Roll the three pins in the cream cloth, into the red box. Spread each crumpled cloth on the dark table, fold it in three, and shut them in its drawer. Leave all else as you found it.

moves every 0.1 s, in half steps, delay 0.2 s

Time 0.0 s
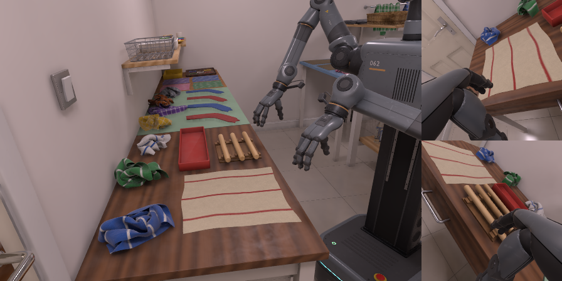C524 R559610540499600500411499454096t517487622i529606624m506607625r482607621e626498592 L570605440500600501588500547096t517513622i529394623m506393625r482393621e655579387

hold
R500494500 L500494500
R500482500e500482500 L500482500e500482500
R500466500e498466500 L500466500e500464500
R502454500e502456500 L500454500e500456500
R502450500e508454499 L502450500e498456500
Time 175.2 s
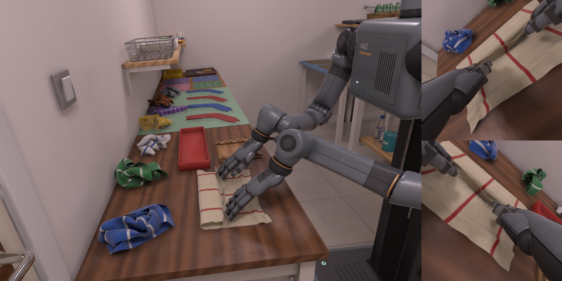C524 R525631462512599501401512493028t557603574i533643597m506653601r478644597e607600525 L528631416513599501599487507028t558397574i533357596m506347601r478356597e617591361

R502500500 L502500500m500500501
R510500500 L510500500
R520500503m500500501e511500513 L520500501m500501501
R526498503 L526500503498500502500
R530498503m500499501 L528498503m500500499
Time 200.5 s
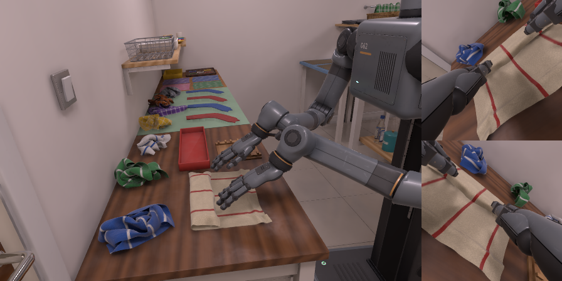C524 R519625461496600500400496493028t558603574i533642596m506653601r478644597e608600525 L523625416496600500600504507029t558397574i534356595m506348601r478356597e619592361

R452516498499500520500e486494505 L452516496499500520500
R450518496499500520500 L448516496499500518500
R450518496499500518500 L450516498499500518500
R452518496497498516500 L452518498499500518500
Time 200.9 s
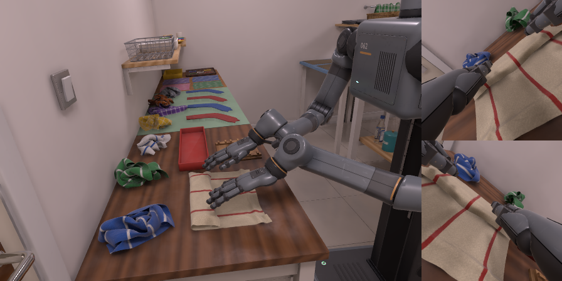C524 R510627461481598498402481493028t558603574i533642596m506653601r478644597e607600526 L514628415481598498598519507029t558397574i534355595m506348601r478356597e619593363

R454516498497498516500 L452516496499500516500
R456514496499500514500 L454514496499500514500e479502513
R458514496499500512500 L456512496499498512500e477500513
R458514496498500510500 L458514496500498510500
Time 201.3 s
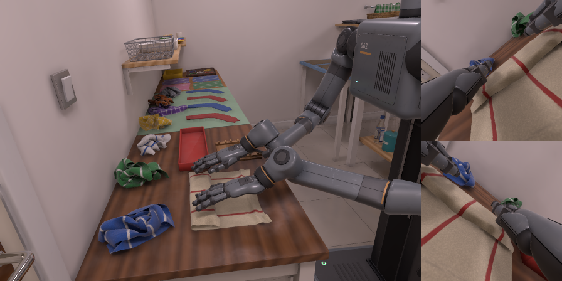C524 R499631460469595497405469492028t558603574i533642596m506653601r478644597e604599525 L502632415469595497595531506029t558397574i534356595m506348601r478356597e616594367

R462514498498500508500 L460514496500500508500
R466514498500500508500 L466514498500500508500
R470514497500500508500 L470514499500500508500
R476516499500500506500 L476518497500500508500
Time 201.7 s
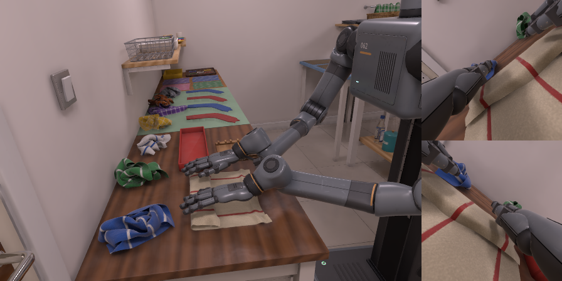C524 R491634459463593497408463493028t558603574i533642596m506653601r478644597e599598521 L494634414463593497592538507029t558397574i534356595m506348601r478356597e611594370

R482520499500500506500 L480520497500500506500
R486522499 L486520499500500504500
R492514498500500504500 L494512502
R498504500500500502500 L498504500500500502500
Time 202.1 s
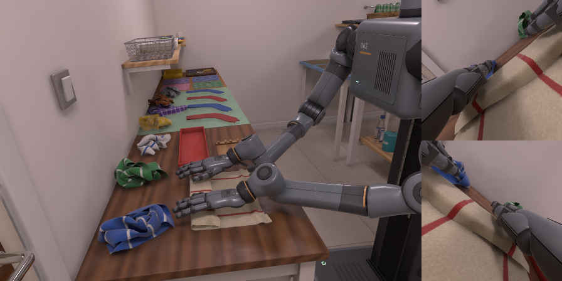C524 R484638459458590497410457493028t558603574i533642596m506653601r478644597e597597518 L487638413457590496590543507029t558397574i534356595m506348601r478356597e608595374

hold
hold
hold
L500502500
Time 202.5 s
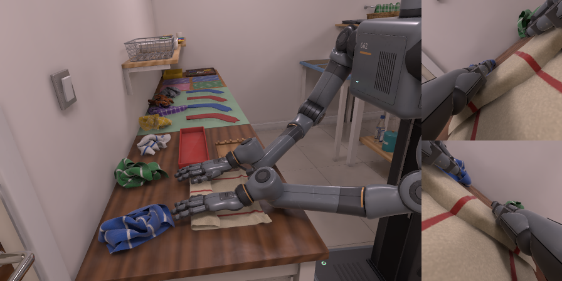C524 R483640459456590497410456493028t558603574i533642596m506653601r478644597e596597517 L486640414456590496590544507029t558397574i534356595m506348601r478356597e608595375

R500502500 L500504500
R500504500 L502504500
R500504500 L502504500
R500504500 L500504500
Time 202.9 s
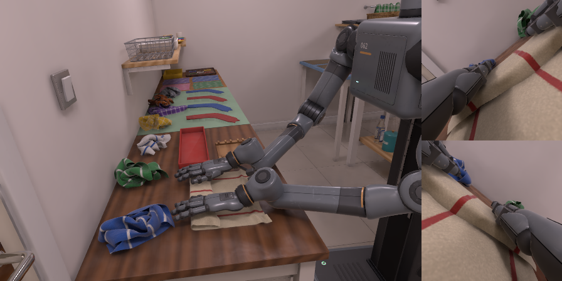C524 R483640459456590497410456493028t558603574i533642596m506653601r478644597e596597517 L486641413456590496590544506029t558397574i534356595m506348601r478356597e608595375

R500506500 L500504500
R500506500 L500504500
R500500500 L500500500
hold
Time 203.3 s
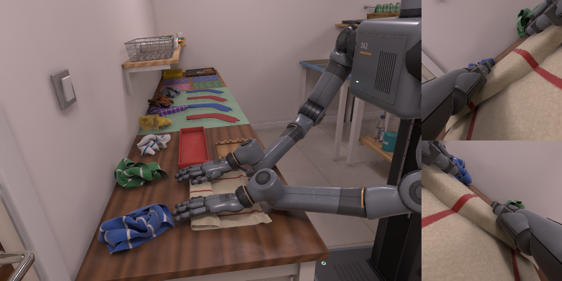C524 R483641459456590497410456493028t557603574i533642596m506653601r478644597e596597517 L486641414456590496590544506029t558397574i534356595m506348601r478356597e608596376

hold
hold
hold
Rt501500500
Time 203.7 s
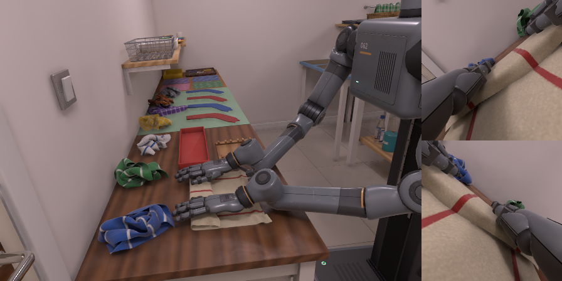C524 R483641459456590497410456493028t557603574i533642596m506653601r478644597e596597517 L486641413456590496590544507029t558397574i534356595m506348601r478356597e608596376

hold
hold
R502502500 L500502500
hold
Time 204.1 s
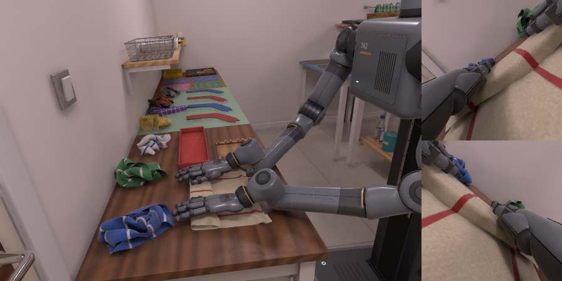C524 R483641459456590497410456493028t558603574i533642596m506653601r478644597e596597517 L486641413456590496590544506029t558397574i534356595m506348601r478356597e608596376

R500504500 L500502500
Rt499500500
L500502500
Lt499500500
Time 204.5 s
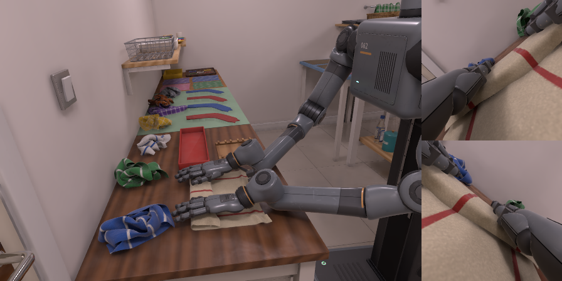C524 R483641459456590497410456493028t558603574i533642596m506653601r478644597e596597517 L486642413456590496590544506029t558397574i534356595m506348601r478356597e608596376

hold
hold
Rt501500501 Lt500500501
Lt501500501
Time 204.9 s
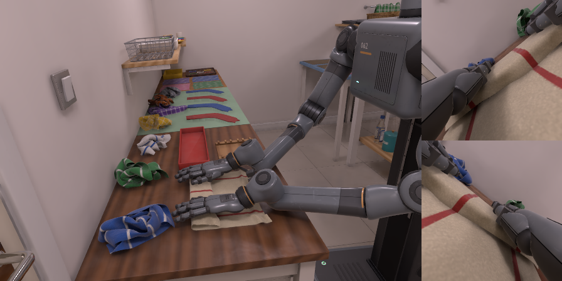C524 R483641459456590496410456493028t557603574i533642596m506653601r478644597e596597517 L487642414456590497590544507029t557397574i534356595m506348601r478356597e608596376

hold
hold
Rt501500500
hold
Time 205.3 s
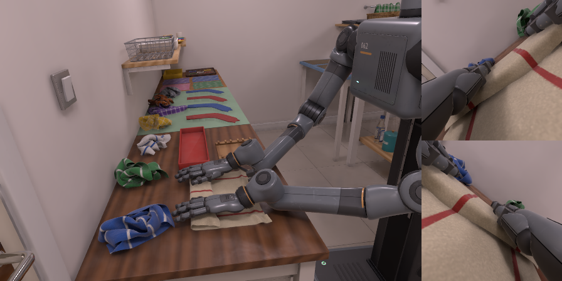C524 R483641459456590496411456493028t558603574i533642596m506653601r478644597e596597517 L487642414456590497590544507029t558397574i534356595m506348601r478356597e608596376

hold
Rt501499500
hold
Rt499500500
hold
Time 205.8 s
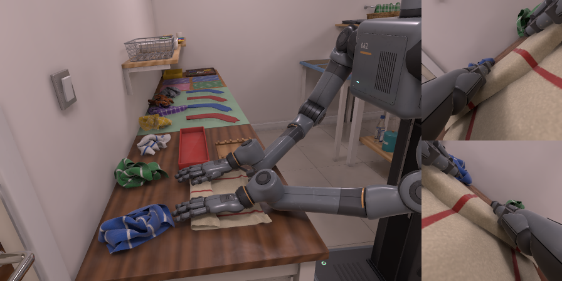C524 R483641459456590496411456493028t559603574i533642596m506653601r478644597e596597517 L487642414456590497590544507029t558397574i534356595m506348601r478356597e608596376

hold
hold
R504502502t501500500 L502504500
R510504502 L508502500t500500499
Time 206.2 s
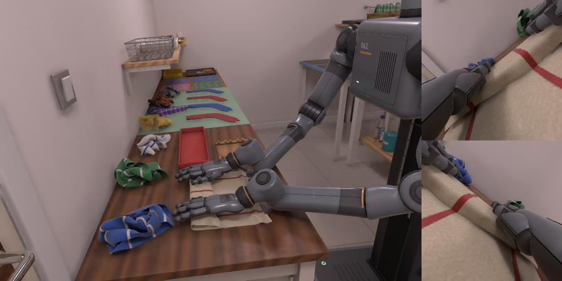C524 R483641459456590496410456493028t558603574i533642596m506653601r478644597e596597517 L487642414456590497590544507029t558397574i534356595m506348601r478356597e608596376

R512504503t499500500 L512502501
R514502503 L514502501
R514504501 L514502501t501500500
R514504501t499500500 L514502501
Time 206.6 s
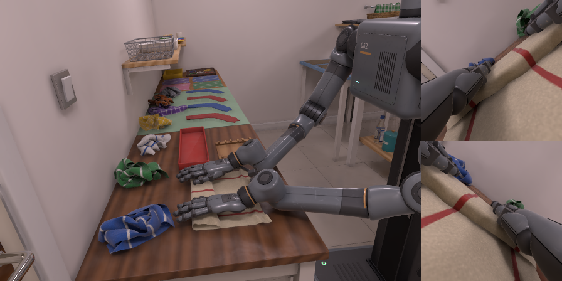C524 R485641459456590496410456493028t558603574i533642596m506653601r478644597e598598518 L488642414456590497590544507029t557397574i534356595m506348601r478356597e610596375

R514502501t499500500 L512500503
R514502503t498501500 L512502501
R514504501t496501500 L514502501
R514504501 L514500501t500500501
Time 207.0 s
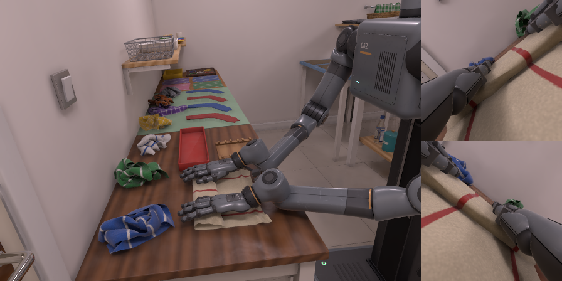C524 R488641459456590496410456493028t556603574i533642596m506653601r478644597e600599519 L491642414456590496590544507029t559397573i534356595m506348601r478356597e612597375

R514502503t498500500 L512502501
R512502503 L512502501
R512504503t501500500 L514502501t499500500
R514504501 L514504501t498499500
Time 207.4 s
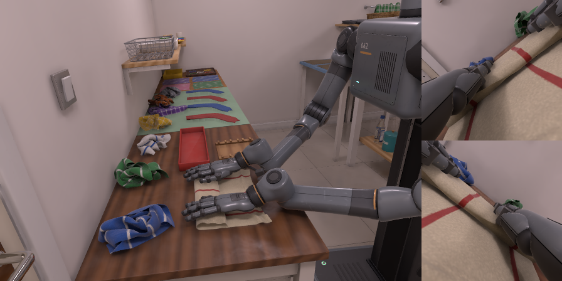C524 R491641459456590497410456493027t553604574i533642596m506653601r478644597e603599520 L494642414456590496590544507029t559397574i534356595m506348601r478356597e615597374

R514504501 L514504501t497499500i500501501
R514504503 L514504501t499500500
R512504503 L512502501t500500501
R512504503 L512502501t500500501i500501501
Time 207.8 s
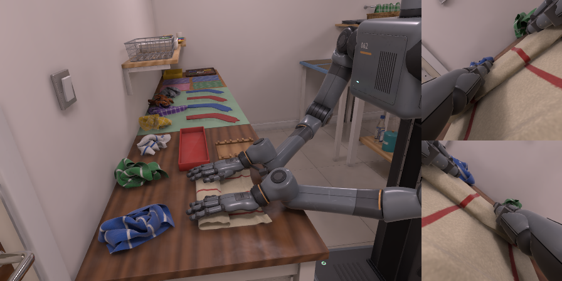C524 R494641459456590497410456493027t553604574i533642596m506653601r478644597e605600521 L497642414456590497589544507029t559397574i534356595m506348601r478356597e618598373

R514504503t498500501 L514504503
R514504503 L514504503t501500500
R508504502 L510504500t501500499
R502504502 Lt501500499
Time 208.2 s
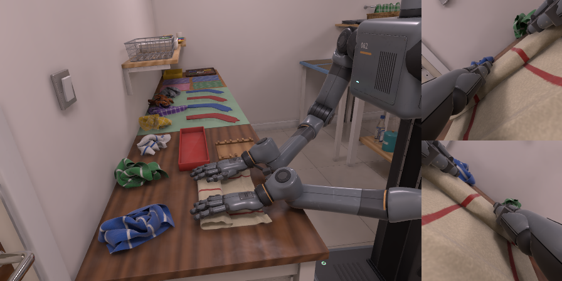C524 R497641460456590496410456493027t553604574i533642596m506653601r478644597e608601522 L500642415456590497589544507028t557397575i533357597m506348601r478356597e620598373

Lt501500500
Rt499501499 L498502500t499500500
hold
Lt499500500
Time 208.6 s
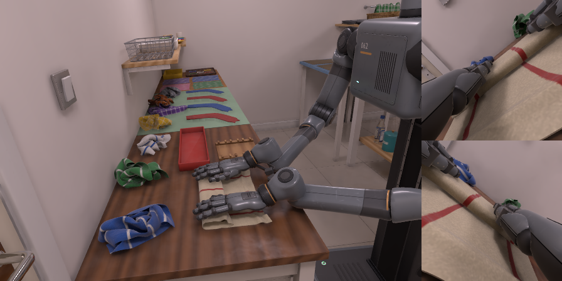C524 R498641460456590496411456493027t552604574i533642596m506653601r478644597e609601522 L502642415456590496589544507028t559397574i533357597m506348601r478356597e621598373

Lt497499500
R506502500t500500501 L504502500t496499500
R514502501 L512502501t497499500
R518504503t498501500 L518502501t498500500
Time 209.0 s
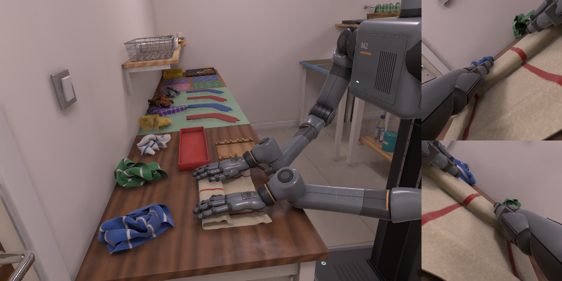C524 R498641460456590497410456493026t552605573i533642596m506653601r478644597e609601522 L501642415456590496589544506029t560398574i533357597m506348601r478356597e621598373

R518502503t499500500 L520502501
R518502501t500499500i500500501 L518502501
R518504501t500499500 L518502501
R518504501t499500500 L518502501t500500501
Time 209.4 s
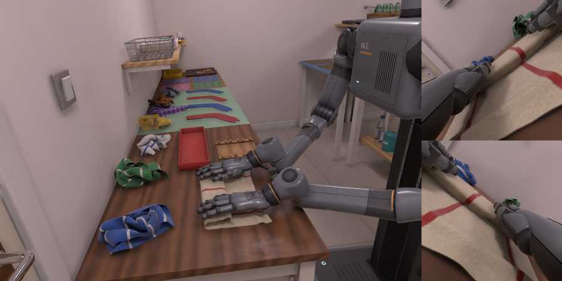C524 R501641460456590497411456493027t553605574i533643595m506653601r478644597e612601523 L504642415456590497589544507027t556396574i533357597m506348601r478356597e624598372

R520504501t499501500 L520502501
R520502501i500498502 L520502501t501500500
R518502501t499501500i500498503 L518504501t502500500
R518504501m500500501 L518504501
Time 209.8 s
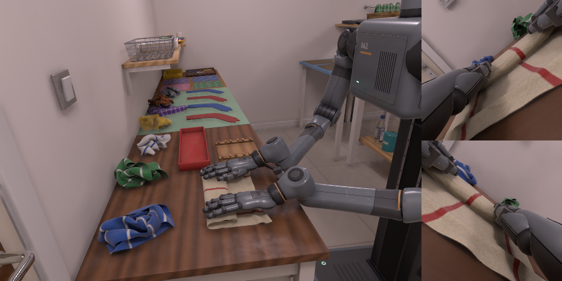C524 R505641460456590497411456493028t552604574i533644595m506653601r478644597e615602524 L508642415456590496589544507028t556397574i533357596m506348601r478356597e628598372

R518502501t503499500i500498502 L518502503t502500500
R520502501t505498500i500499500 L518500503i500501501
R520504501t505498500i500499501m500498503 L518500501m500500501
R518502501t502499500i500498502 L518502501t499500500
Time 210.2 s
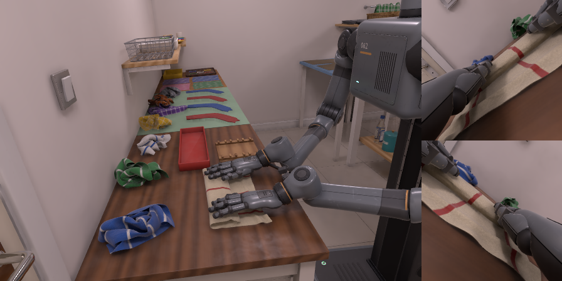C524 R510641461456590497411456493027t553605574i533643596m506654600r478644597e618602525 L513642415456590496589544507029t559397574i533357596m506347600r478356597e632598371

R518502501t502500500m500498502 L518502503m500501502
R520502501i500497503m500499500 L520502501
R520504501i500497504m500499501 L520502501
R520506501500500498500m500500499 L518502501m500501501
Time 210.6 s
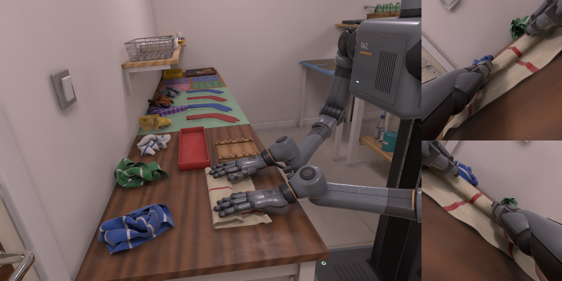C524 R514641461456590497411456493029t557603574i533644595m506653601r478644597e622603526 L517642416456590496589544507029t558397574i533357596m506346601r478356597e635598371

R518504501m500498501 L518502501
R518504501m500499500 L518502501m500500499
R520504501m500499499 L518504501i500502502
R520504501m500500499 L518502501
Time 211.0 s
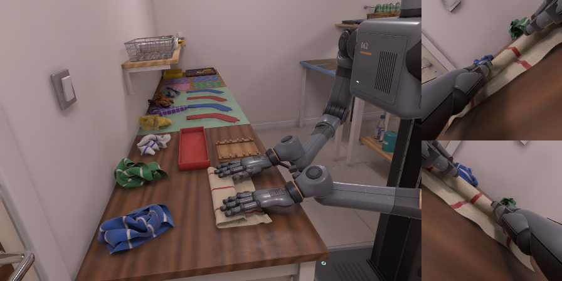C524 R518641461455589497411455493028t558603574i533643597m506653602r478644597e625603527 L521642416456590496589544506029t558397574i533356595m506348602r478356597e639598370

R518504501i500499500m500500498 L518502501
R512504501m500500497 L512502501m500501502
R506504498i500500499m500501496 Li500501501
R500504498m500502495 L500502500
